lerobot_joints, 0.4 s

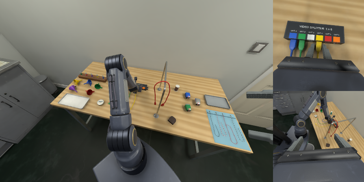R joints -24 3 -4 84 35 93 91, 329 -44 522, -18 79 -59, 94 32 14, 110. L joints 44 39 -1 103 13 -15 150, 461 557 21, 51 36 -78, 58 -82 0, 28. Torso joints 549. Camera 24 61 741, 43 50 -75, 76 -65 0
{"right_j1.pos": -23.6, "right_j2.pos": 2.7, "right_j3.pos": -4.1, "right_j4.pos": 83.6, "right_j5.pos": 34.9, "right_j6.pos": 92.7, "right_j7.pos": 90.7, "right_grip.pos": 100, "left_j1.pos": 44.4, "left_j2.pos": 39.2, "left_j3.pos": -1.0, "left_j4.pos": 103.1, "left_j5.pos": 13.1, "left_j6.pos": -15.0, "left_j7.pos": 150.3, "left_grip.pos": 25, "t1.pos": 549.0}

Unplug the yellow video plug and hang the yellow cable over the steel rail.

{"right_j1.pos": -23.5, "right_j2.pos": 2.7, "right_j3.pos": -4.1, "right_j4.pos": 83.6, "right_j5.pos": 34.9, "right_j6.pos": 92.7, "right_j7.pos": 90.7, "right_grip.pos": 100, "left_j1.pos": 44.2, "left_j2.pos": 39.3, "left_j3.pos": -1.1, "left_j4.pos": 103.0, "left_j5.pos": 13.3, "left_j6.pos": -14.9, "left_j7.pos": 150.2, "left_grip.pos": 0, "t1.pos": 549.0}
